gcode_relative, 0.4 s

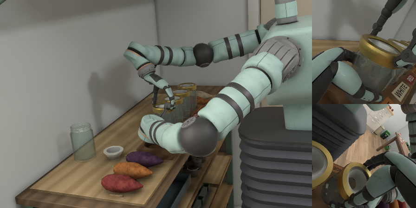R 438 90 147, -1 0 -100, -92 40 1, 76, tips 13 -5 105, 17 84 106, 3 84 105. L 438 94 74, -32 -86 -41, -94 35 0, 70, tips 13 1 105, 17 -82 105, 4 -82 105. Base. Camera -17 1247 539, 37 -88 -30, -93 -36 -9

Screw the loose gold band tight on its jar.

T1 G91 G1 X0.3 Y-0.2 Z-3.0 A0.2 B-0.2 C2.5 S57.2
T1 M100 (thumb) 0.3 16.7 2.3
T1 M100 (index) -0.2 -9.9 2.0
T1 M100 (middle) 0.0 -6.1 0.1
T2 G91 G1 X0.0 Y-0.3 Z0.0 A0.0 B0.0 C0.0 S55.7
